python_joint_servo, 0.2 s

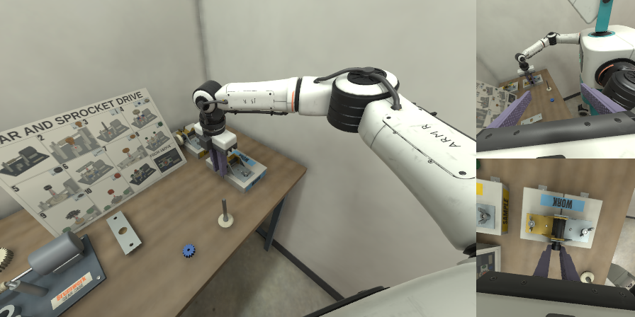R joints 94 14 -104 67 -83 81 112, 558 -88 922, 1 -3 -100, -87 -50 1, 22. L joints 99 119 -62 124 -17 87 -53, 223 280 1244, 22 -86 -45, -97 -24 -2, 128. Torso joints 387. Base. Head -17 43. Camera 149 -24 1361, 69 -22 -69, -30 -95 0
right.servo_j([1.648, 0.246, -1.814, 1.167, -1.442, 1.415, 1.949])
right.gripper.move(0.022)
left.servo_j([1.721, 2.082, -1.084, 2.157, -0.293, 1.518, -0.928])
left.gripper.move(0.128)
torso.move(0.387)
base.move(0.000, 0.000, 0.000)
head.move(-0.302, 0.757)

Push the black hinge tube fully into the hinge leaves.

right.servo_j([1.647, 0.252, -1.814, 1.162, -1.443, 1.415, 1.937])
right.gripper.move(0.000)
